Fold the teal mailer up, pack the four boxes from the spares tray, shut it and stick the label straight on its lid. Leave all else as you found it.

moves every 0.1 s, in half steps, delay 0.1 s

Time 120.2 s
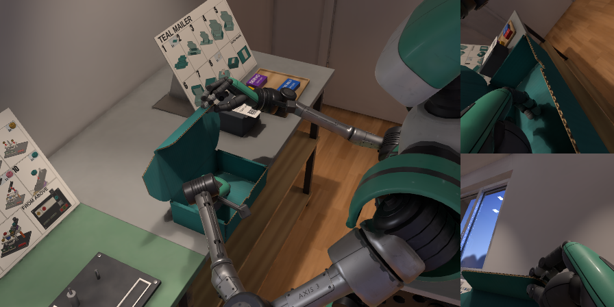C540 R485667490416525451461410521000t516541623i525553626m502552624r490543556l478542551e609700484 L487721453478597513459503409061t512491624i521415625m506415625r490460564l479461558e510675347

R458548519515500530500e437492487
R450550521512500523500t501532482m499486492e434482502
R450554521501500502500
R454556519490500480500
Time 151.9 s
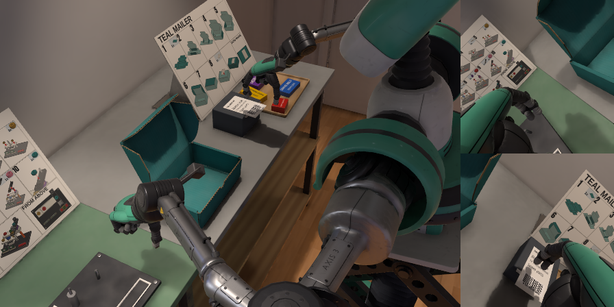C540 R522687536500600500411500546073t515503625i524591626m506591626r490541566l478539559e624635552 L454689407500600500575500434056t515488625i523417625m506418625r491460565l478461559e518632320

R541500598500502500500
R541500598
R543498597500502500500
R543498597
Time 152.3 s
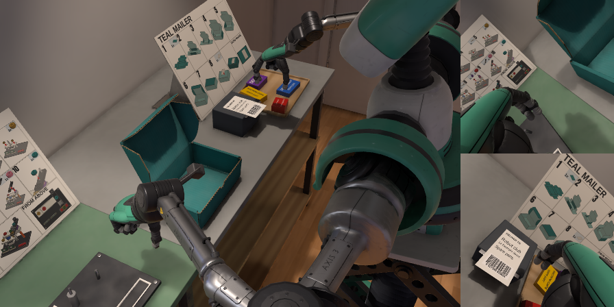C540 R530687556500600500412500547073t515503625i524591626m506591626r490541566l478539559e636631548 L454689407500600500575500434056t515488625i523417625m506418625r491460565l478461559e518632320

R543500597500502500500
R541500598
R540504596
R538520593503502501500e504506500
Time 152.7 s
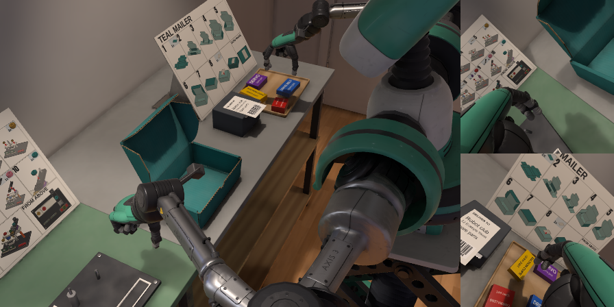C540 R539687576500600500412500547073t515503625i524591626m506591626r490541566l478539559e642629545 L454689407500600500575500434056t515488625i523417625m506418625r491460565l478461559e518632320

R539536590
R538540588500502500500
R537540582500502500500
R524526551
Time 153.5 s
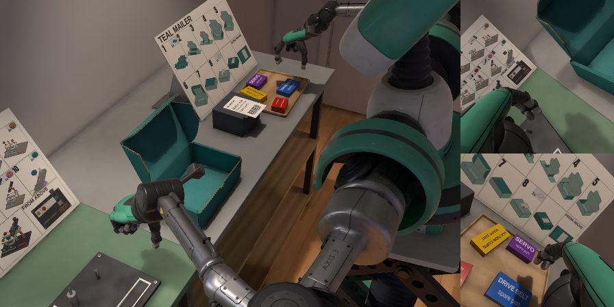C540 R548697600500600500413500549073t515503625i524591626m506591626r490541566l478539559e640630546 L454689407500600500575500434056t515488625i523417625m506418625r491460565l478461559e518632320

hold
R497500499
hold
hold
R500500500
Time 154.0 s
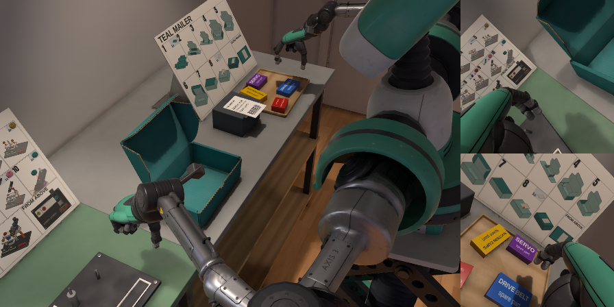C540 R548697600500600500413500549073t515503625i524591626m506591626r490541566l478539559e640630546 L454689407500600500575500434056t515488625i523417625m506418625r491460565l478461559e518632320

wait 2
R501544502500504500500
R500582504500508500500
R501586502
R501560502
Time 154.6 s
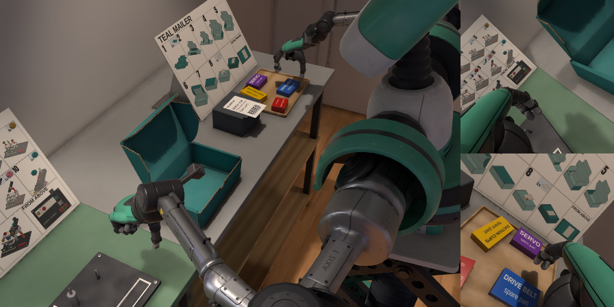C540 R548707600500600500414500552073t515503625i524591626m506591626r490541566l478539559e638632547 L454689407500600500575500434056t515488625i523417625m506418625r491460565l478461559e518632320

R502540499
R502528499
R499524498
R500522500
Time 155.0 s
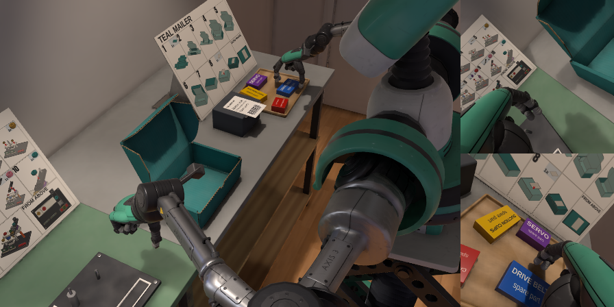C540 R548716600500600500414500552073t515503625i524591626m506591626r490541566l478539559e636634548 L454689407500600500575500434056t515488625i523417625m506418625r491460565l478461559e518632320

R501514502
hold
hold
hold
Rt500505500i500495500m500495500
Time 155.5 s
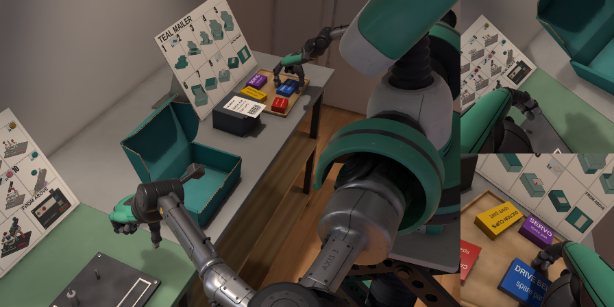C540 R548718600500600500414500552073t515503625i524591626m506591626r490541566l478539559e635634548 L454689407500600500575500434056t515488625i523417625m506418625r491460565l478461559e518632320

Rt500510500i500489500m500489500
Rt500511500i500489500m500488500
Rt500510500i500489500m500488500
Rt500510500i500488500m500488500
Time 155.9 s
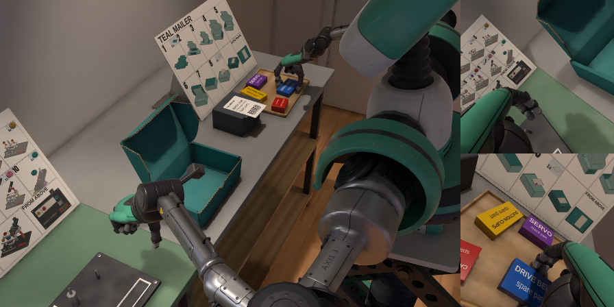C540 R548718600500600500414500552053t515512625i524581626m506580626r490541566l478539559e635634548 L454689407500600500575500434056t515488625i523417625m506418625r491460565l478461559e518632320

Rt500509500i500490500m500494500
Rt500499500i500499500m500499500
Rt501509499i499498499m500497498r500500499l501500499
Rt501517497i499494498m500493497r500500497l501500497
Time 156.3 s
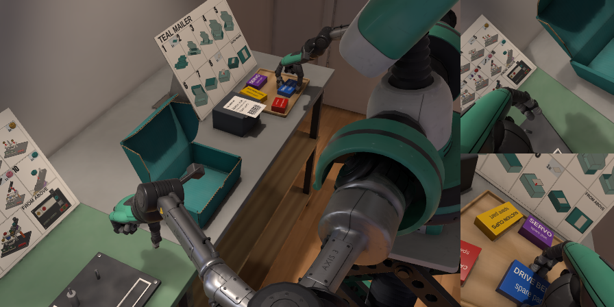C540 R548718600500600500414500552047t515513625i524575626m506576626r490541566l478539559e635634548 L454689407500600500575500434056t515488625i523417625m506418625r491460565l478461559e518632320

Rt502523496i499491498m499490497
R499488498i499490498r500500497
R499464498t501523495i499488498m499487497r500500497l501500498
R495436489l501501498
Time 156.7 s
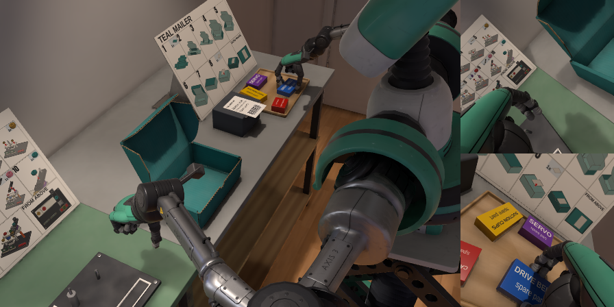C540 R548717600500600500414500552044t515516625i524575625m506575625r490541562l479539556e635634548 L454689407500600500575500434056t515488625i523417625m506418625r491460565l478461559e518632320

R487416466r500500497l500501498
R478404448r500500497l500500498
R475402443499498498500
R471420434r500501497l500501498
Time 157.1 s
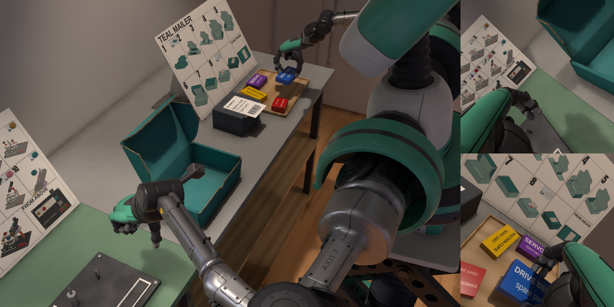C540 R545699593500600501414499552044t515516624i524575625m506574626r490540559l479540554e640630546 L454689407500600500575500434056t515488625i523417625m506418625r491460565l478461559e518632320

R464456415500498500500
R456484399500496500500
R455494393
R455494393r499501499l500501499
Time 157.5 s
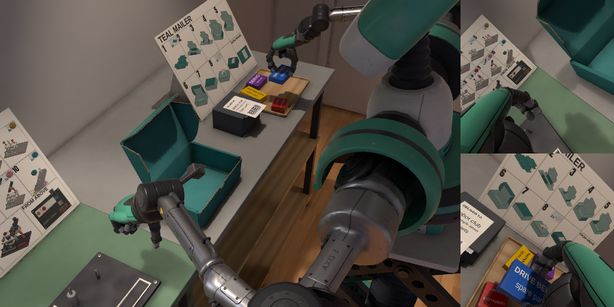C540 R537691575500600501413499550044t515516624i524575625m506574626r490541557l479541552e642629545 L454689407500600500575500434056t515488625i523417625m506418625r491460565l478461559e518632320

R455492395498498501500
R455492395498496501500
R455494395
R454494396499496498500
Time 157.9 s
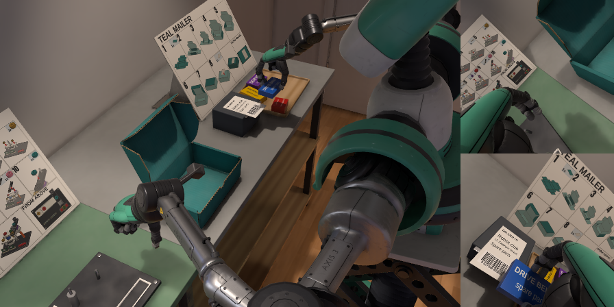C540 R528690553500600501413499549044t515516624i524575625m506574626r490542556l478542551e636631548 L454689407500600500575500434056t515488625i523417625m506418625r491460565l478461559e518632320

R454492396e435522522
R455492395e422518519
R455492395500496500500e416518516
R455496395e407522511
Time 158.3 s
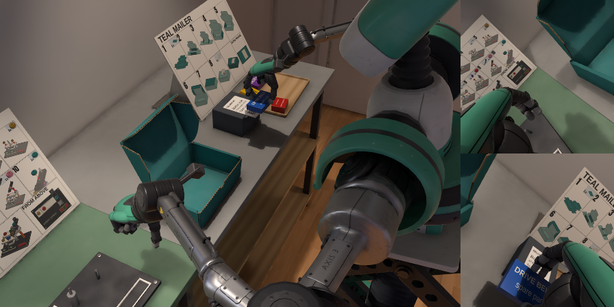C540 R519688531500600500412500547044t515516624i524575625m506574626r490542556l478542551e623635552 L454689407500600500575500434056t515488625i523417625m506418625r491460565l478461559e518632320

R454498396
R451502395
R449506396498498501500
R450508397e384524476
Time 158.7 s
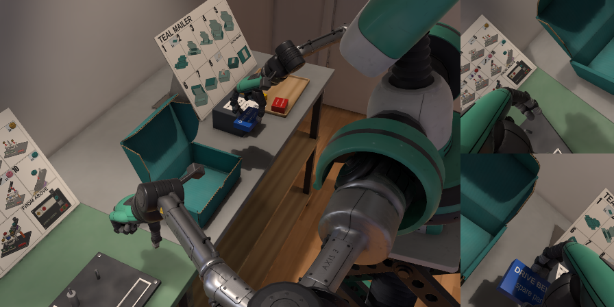C540 R510688510500600500411500546044t515516624i524575625m506574626r490542556l478542551e602641553 L454689407500600500575500434056t515488625i523417625m506418625r491460565l478461559e518632320

R451510399e386520466
R448510398e385518455
R448508398
R450508397
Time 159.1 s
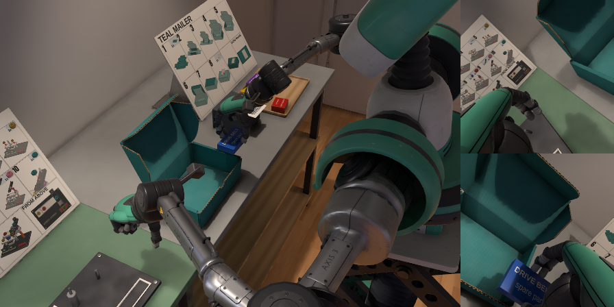C540 R499690489500600500411500546044t515516624i524575625m506574626r490542556l478542551e578645546 L454689407500600500575500434056t515488625i523417625m506418625r491460565l478461559e518632320

R450508397501498502500
R448512403e415512425
R442516413e425508424
R429524435e440506430
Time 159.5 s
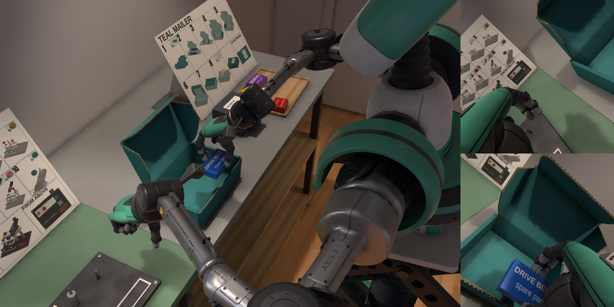C540 R488692468500600500411500545044t515516624i524575625m506574626r490542556l478542551e558649532 L454689407500600500575500434056t515488625i523417625m506418625r491460565l478461559e518632320

R414538463e452508437
R422550488
R455562500
R485568505
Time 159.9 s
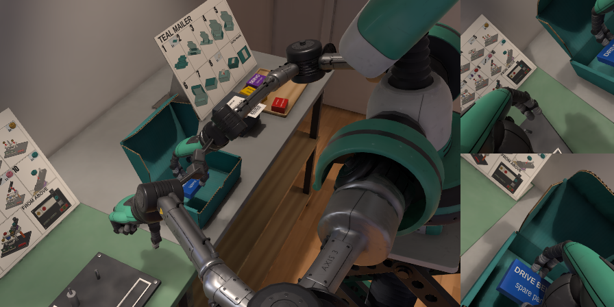C540 R473701461501600500411500545044t515516624i524575625m506574626r490542556l478542551e548651519 L454689407500600500575500434056t515488625i523417625m506418625r491460565l478461559e518632320

R496570506
R498560505
R499544503500500500500
R500530500e500506496
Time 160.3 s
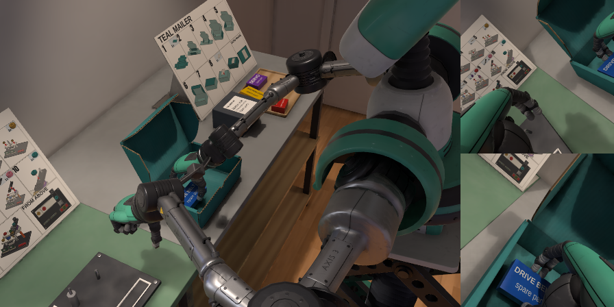C540 R472714461500600500411500545044t515516624i524575625m506574626r490542556l478542551e549657516 L454689407500600500575500434056t515488625i523417625m506418625r491460565l478461559e518632320

R500526500
R501518502
R501510502
Rt500522495r500501500
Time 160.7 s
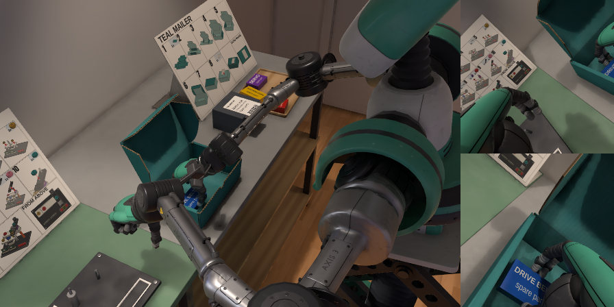C540 R472719461500600500411500545044t515516624i524575625m506574625r490542556l478542551e549659516 L454689407500600500575500434056t515488625i523417625m506418625r491460565l478461559e518632320

hold
hold
R500500500
hold
hold
hold
R500500500
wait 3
Rt500516498i499492499m500492498
Rt500505500i500498500m500498500
Rt500499500i500501500m500501500
Rt500499500i500502500m500501500
Rt500499500i500502500m500502500
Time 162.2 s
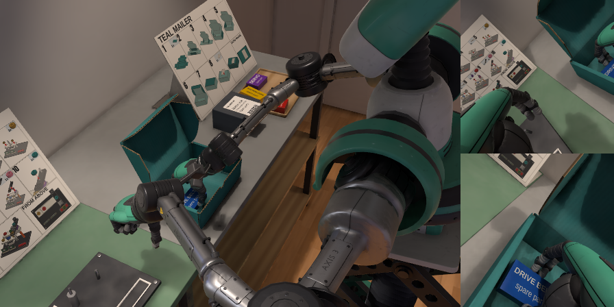C540 R471718461500600500411500545047t515513624i524576625m506575626r490543556l478542551e549659515 L454689407500600500575500434056t515488625i523417625m506418625r491460565l478461559e518632320

Rt500498500i500502500m500502500
Rt500495500i500506500m500508500r500499502l500499501
Rt500490500i500512500m500513500l501498503
Ri500512500m500512500r500498506l501498506
Rt501495500r500499504l500499504
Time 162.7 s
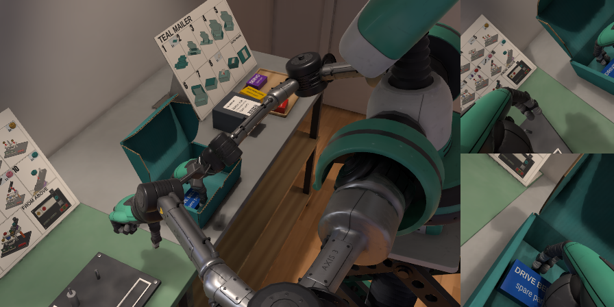C540 R472719461500600500411500545064t514506624i524585626m506586626r490542558l478540553e549659515 L454689407500600500575500434056t515488625i523417625m506418625r491460565l478461559e518632320

hold
Rr500500502l500500502
R500492500r500500502
R501470502
R504442503r500500502l500500502
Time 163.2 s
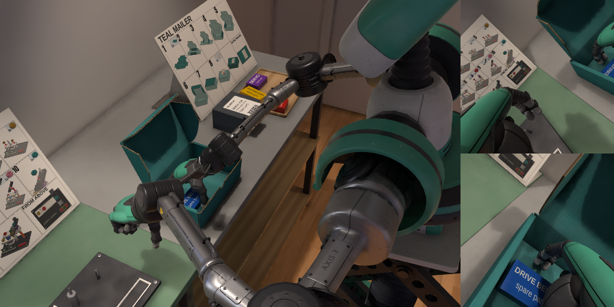C540 R472718461500600500411500545072t515503624i524590625m506590626r490541563l478540557e549659515 L454689407500600500575500434056t515488625i523417625m506418625r491460565l478461559e518632320

R506416499r500500502
R516406496e495460516
R547418501l501499501
R576440513r500499501
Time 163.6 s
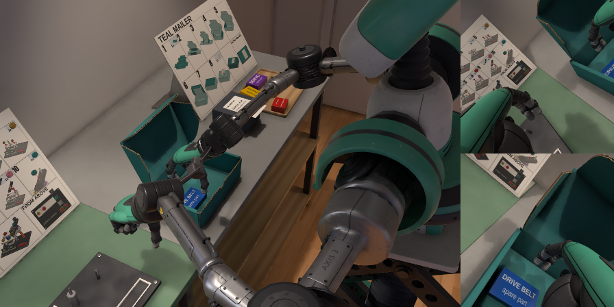C540 R473703461500600500411500545072t515503624i524590625m506590626r490541565l478540559e549653518 L454689407500600500575500434056t515488625i523417625m506418625r491460565l478461559e518632320

R579460536
R567472562
R555484582e568486571
R548490594e576482571
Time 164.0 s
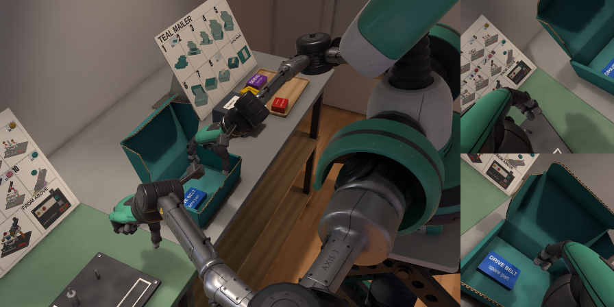C540 R488693468499600500411499545072t515503624i524590625m506590626r490540566l479539560e557650530 L454689407500600500575500434056t515488625i523417625m506418625r491460565l478461559e518632320

R543492602e586482568
R543492602e592484561
R542492600e596482552
R542492600
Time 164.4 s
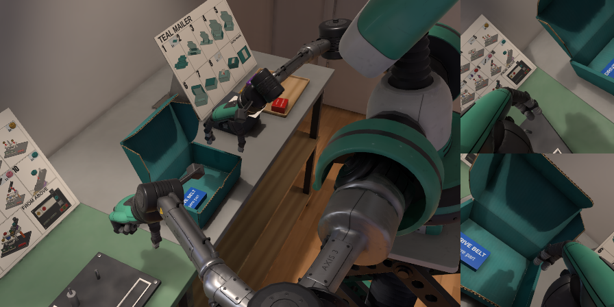C540 R497691488499600500411499545072t515503624i524590625m506590626r490540566l479539560e574647544 L454689407500600500575500434056t515488625i523417625m506418625r491460565l478461559e518632320

R542492600
R542492600
R540492601
R536492603
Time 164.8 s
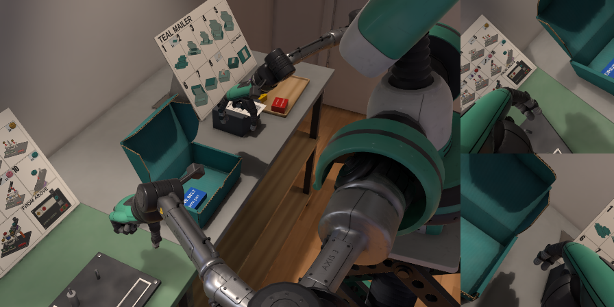C540 R505690509500600500411500545072t515503624i524590625m506590626r490540566l479539560e595643552 L454689407500600500575500434056t515488625i523417625m506418625r491460565l478461559e518632320

R527494605
R519494607
R512496608
R512496608
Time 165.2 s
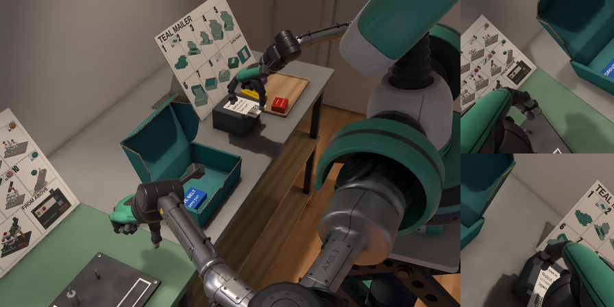C540 R511689530500600500410500545072t515503624i524590625m506590626r490540566l479539560e612639553 L454689407500600500575500434056t515488625i523417625m506418625r491460565l478461559e518632320

R512496608
R515498609
R515498609
R512496608
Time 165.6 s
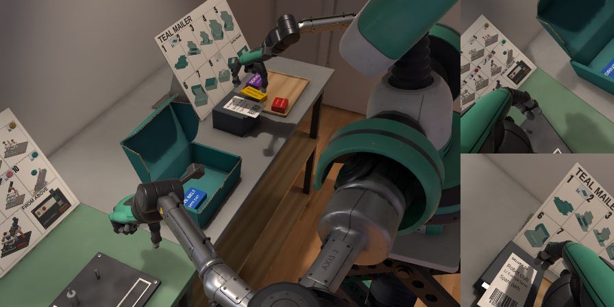C540 R513688553500600500410500545072t515503624i524590625m506590626r490540566l479539560e620637552 L454689407500600500575500434056t515488625i523417625m506418625r491460565l478461559e518632320

R512496608
R512496608e498492501
R514496607
R513500605
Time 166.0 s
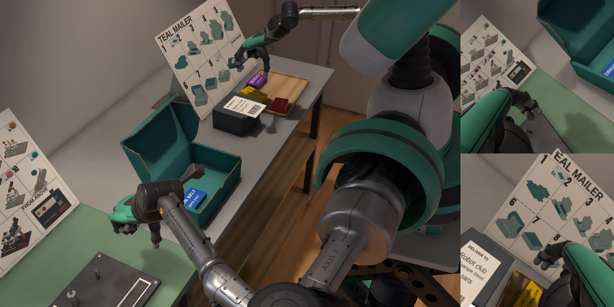C540 R516688575500600500411500545072t515503624i524590625m506590626r490540566l479539560e622636552 L454689407500600500575500434056t515488625i523417625m506418625r491460565l478461559e518632320

R514520603
R511536602
R512544599
R511540588
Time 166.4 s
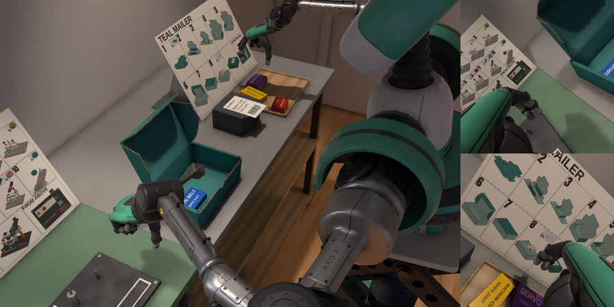C540 R518691597500600499410500545072t515503624i524590625m506590626r490540566l479539560e617637553 L454689407500600500575500434056t515488625i523417625m506418625r491460565l478461559e518632320

R508524555
hold
R500500500
R501500497502500499500
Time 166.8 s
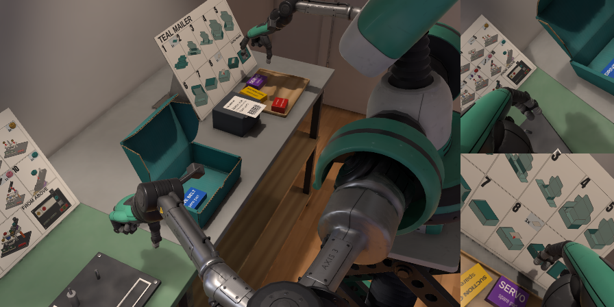C540 R519696609500600499410500545072t515503624i524590625m506590626r490540566l479539560e612640553 L454689407500600500575500434056t515488625i523417625m506418625r491460565l478461559e518632320

R502510499
R504548498
R505582497500502500500
R503582496e490516498
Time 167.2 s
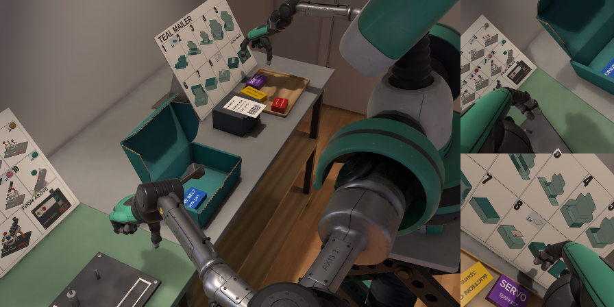C540 R520700609500600500410500545072t515503624i524590625m506590626r490540566l479539560e611641553 L454689407500600500575500434056t515488625i523417625m506418625r491460565l478461559e518632320

R499558498
R500536500
R502526499
R502522499
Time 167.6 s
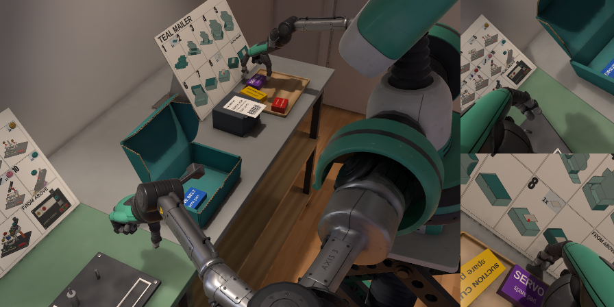C540 R520714609500600500411500545072t515503624i524590625m506590626r490540566l479539560e609644553 L454689407500600500575500434056t515488625i523417625m506418625r491460565l478461559e518632320

R500522500
hold
hold
hold
